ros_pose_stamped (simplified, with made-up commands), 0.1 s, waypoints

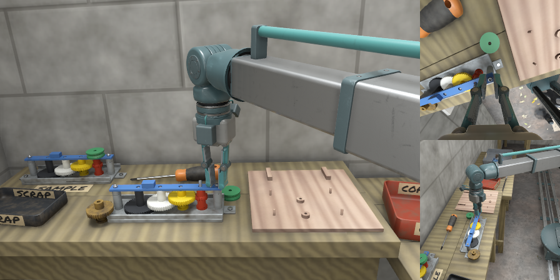R 723 483 66, 0 0 -100, -35 -94 0, 15. Base. Camera 104 440 381, 93 8 -35, 7 -100 -5
pose: {position: {x: 0.7235, y: 0.4832, z: 0.0658}, orientation: {x: -0.984, y: 0.180, z: -0.001, w: 0.002}}
gripper: {position: 0.0147}
base: {forward: 0.0000, left: 0.0000, turn_left: 0.000}

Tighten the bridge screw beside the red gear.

pose: {position: {x: 0.7231, y: 0.4831, z: 0.0650}, orientation: {x: -0.981, y: -0.194, z: 0.000, w: 0.000}}
base: {forward: 0.0001, left: 0.0001, turn_left: 0.000}
